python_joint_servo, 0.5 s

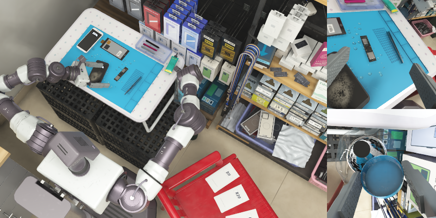R joints 99 6 -125 53 -47 19 -140, 717 -76 695, 28 17 -94, 91 26 32, 65. L joints 16 79 -6 136 -49 -4 -79, 470 247 831, 61 -56 -56, -61 -78 11, 104. Torso joints 505. Camera -63 -432 2473, 31 20 -93, 54 -84 -1
right.servo_j([1.721, 0.113, -2.189, 0.928, -0.818, 0.336, -2.435])
right.gripper.move(0.065)
left.servo_j([0.278, 1.384, -0.105, 2.366, -0.847, -0.078, -1.387])
left.gripper.move(0.104)
torso.move(0.505)

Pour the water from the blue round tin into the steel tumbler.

right.servo_j([1.594, 0.213, -2.015, 0.693, -0.808, 0.693, -2.306])
right.gripper.move(0.061)
